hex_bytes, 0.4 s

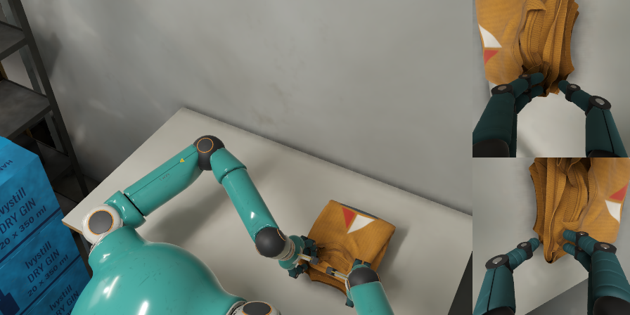R 254 1242 789, 9 84 54, 37 -53 76, 37, tips 0 -28 145, 12 26 147, -12 26 146. L 133 1241 865, 43 83 35, -42 53 -73, 23, tips 0 20 145, 12 -20 147, -12 -20 146. Camera 1327, -3 70 72, 100 5 0

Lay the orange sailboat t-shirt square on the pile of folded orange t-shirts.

81C8B37338C881184EB698008008008008008008008008008237517367187FB7D5B728008217F48007DE7FA8007D67F6
